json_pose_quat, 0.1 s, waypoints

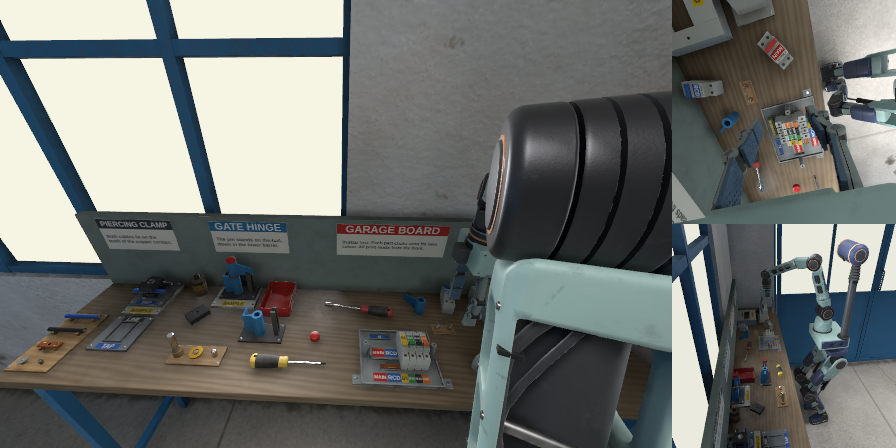R 422 -174 1071, 0 1 -100, -100 6 0, 69. Base. Camera 11 133 1505, 89 -2 -46, -2 -100 0
{"arm": {"position": [0.422, -0.174, 1.071], "rotation": [0.004, -0.685, 0.728, 0.003], "gripper": 0.069}, "base": [0.000, 0.000, 0.000]}

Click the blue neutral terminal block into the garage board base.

{"arm": {"position": [0.423, -0.174, 1.070], "rotation": [0.000, -0.686, 0.728, 0.002]}, "base": [-0.003, -0.042, -0.001]}
